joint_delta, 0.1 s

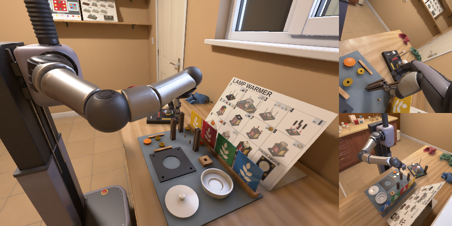R joints 76 63 107 95 -64 -77 -62, 469 -174 151, 0 0 -100, -2 100 0, 29, tips 12 18 105, 20 60 105, 5 60 105, -9 34 55. Torso joints 823. Base. Camera 232 -715 458, 33 82 -47, 93 -36 2

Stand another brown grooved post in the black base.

R475498483496493529474499t500500500i500500500m500500500r500500500 B500500500
